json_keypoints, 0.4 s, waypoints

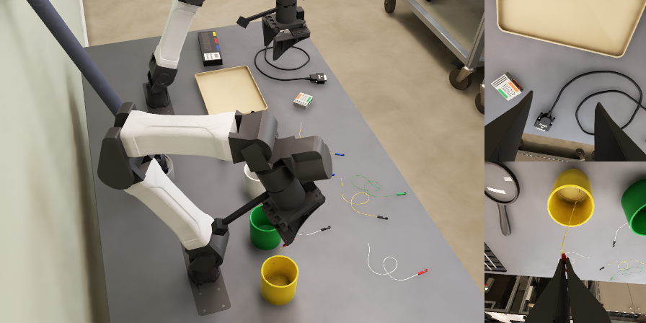R 207 -386 177, 39 -9 -92, -16 97 -17, 4. L 398 293 124, 3 -2 -100, -1 100 -2, 75. Camera -31 -917 977, 19 67 -72, 96 -27 0
{"right": {"points": [160.6, -374.3, 286.9, 209.1, -397.2, 178.9, 205.4, -373.9, 174.9]}, "left": {"points": [394.3, 295.7, 244.0, 397.2, 340.6, 123.1, 398.3, 245.7, 125.1]}}

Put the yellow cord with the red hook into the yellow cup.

{"right": {"points": [180.1, -393.1, 202.1, 207.4, -399.5, 84.9, 204.2, -379.7, 84.8]}}
